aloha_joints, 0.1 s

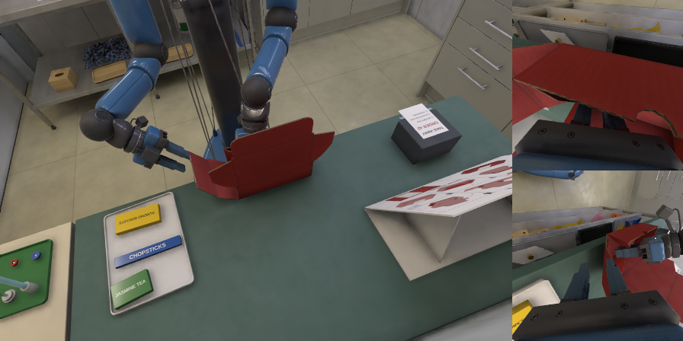R joints 28 -5 106 46 -104 -23, 422 -218 903, 24 66 -71, -20 75 63, 33. L joints -33 1 94 0 -63 28, 486 -49 844, 45 -29 -84, 15 96 -25, 22. Torso joints 734. Base. Camera 931 -119 1514, -55 10 -83, 32 94 -10
[-0.578, 0.024, 1.647, -0.002, -1.105, 0.491, 0.24, 0.481, -0.082, 1.853, 0.801, -1.808, -0.409, 0.35, 0.734, 0.000, 0.000, 0.000]

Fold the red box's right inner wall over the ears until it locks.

[-0.501, -0.009, 1.650, 0.159, -1.039, 0.357, 0.11, 0.379, -0.129, 1.985, 0.731, -1.710, -0.336, 0.41, 0.734, 0.000, 0.000, -0.001]
